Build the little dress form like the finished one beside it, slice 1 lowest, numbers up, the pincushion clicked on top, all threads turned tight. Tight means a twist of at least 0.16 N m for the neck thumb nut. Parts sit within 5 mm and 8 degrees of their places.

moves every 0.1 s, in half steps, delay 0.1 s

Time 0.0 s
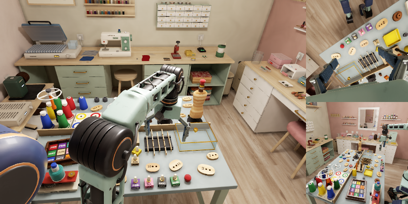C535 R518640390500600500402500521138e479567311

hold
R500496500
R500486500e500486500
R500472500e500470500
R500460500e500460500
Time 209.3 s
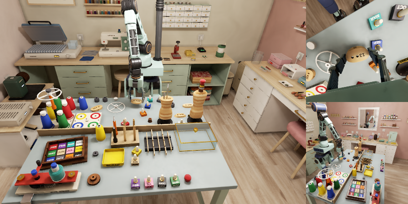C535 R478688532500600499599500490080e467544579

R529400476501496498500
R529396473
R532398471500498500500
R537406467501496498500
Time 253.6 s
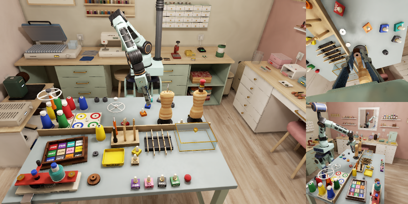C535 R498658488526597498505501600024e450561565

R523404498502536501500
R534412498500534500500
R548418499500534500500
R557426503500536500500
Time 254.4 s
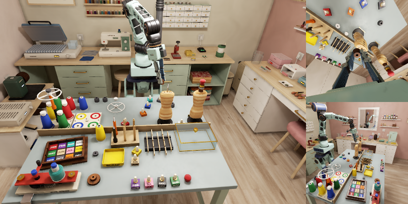C535 R519623488521597485556501583024e468544578

R538486503500518500500
R516514501500508500500
R504518500
R500508500
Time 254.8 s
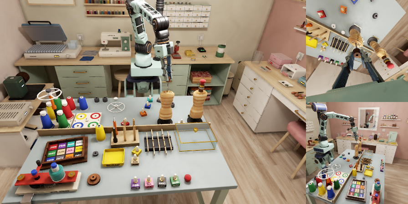C535 R526621489519597483565500576024e474543579

hold
hold
R501506498
R503512499
R503516499
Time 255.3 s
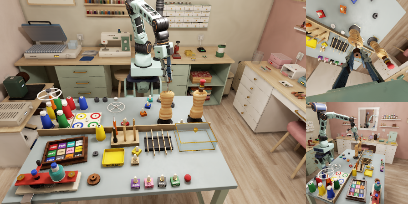C535 R526622489520597483565500576024e474543579

R501516498
R500520500
R501524503
R501526503
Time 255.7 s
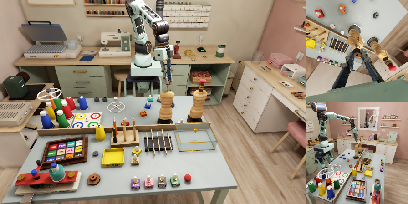C535 R526626489520597483565500576024e474543578

R500524500
R500518500500500500500
R500512500
hold
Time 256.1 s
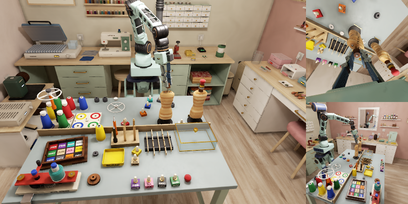C535 R526631489519597483565500576024e474544577

R499502497
R499504497
R498504496
R498504496
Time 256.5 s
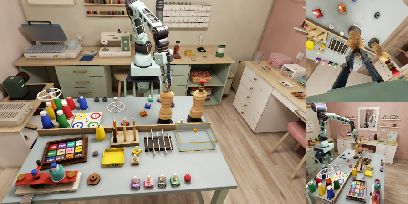C535 R526631489519597483565500576024e474544577

hold
R499502497
R500502500
hold
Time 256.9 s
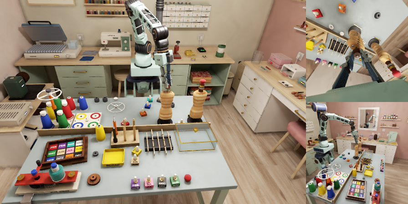C535 R526632488519597483565500576024e473544576

hold
hold
R500518500
R502534501e493508489
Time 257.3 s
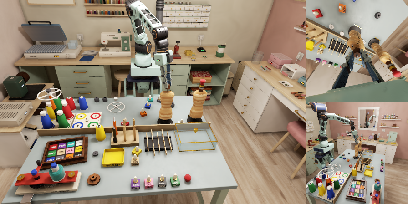C535 R526632488519597483565500576024e473544577

R502534501
R500524500
hold
R500504500
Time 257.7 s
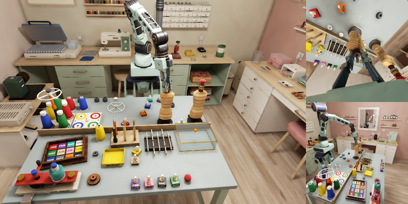C535 R526639489519597483565500576024e472546575

hold
hold
R500500500500500500520
hold
hold
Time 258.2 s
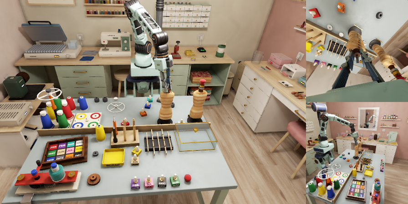C535 R526639489519597483565500576028e472546575

hold
hold
hold
R497488501
R492464505
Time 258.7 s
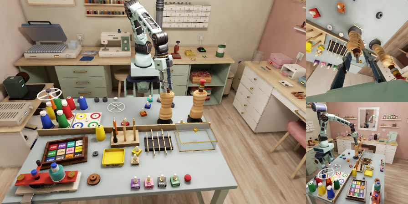C535 R526639489519597483565500576044e472546575

R473452516500506500500
R446456530500514500500
R428486528500522500500
R423526514500528500500
